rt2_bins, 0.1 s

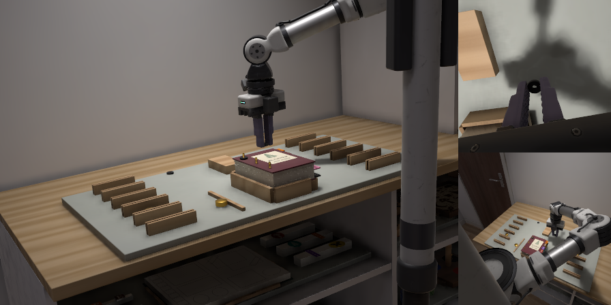R 725 236 79, 0 0 -100, 42 -91 0, 16. Base. Camera -604 544 418, 95 -16 -26, -18 -98 -8

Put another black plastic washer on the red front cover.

0 113 133 136 130 129 141 255 128 128 128
